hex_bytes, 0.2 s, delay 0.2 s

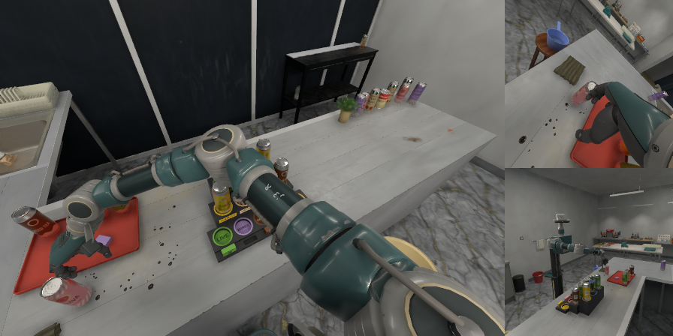R -435 552 176, 0 100 0, -84 0 -54, 65, tips 15 7 124, 24 87 126, 6 87 125, -10 40 66, -22 39 60. Base. Head -28 46. Camera 716, 0 72 69, 100 0 0

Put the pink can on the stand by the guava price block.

7FD80B80480080080051A8008008008008008008008008008008008008008008007EF98D7FE800800
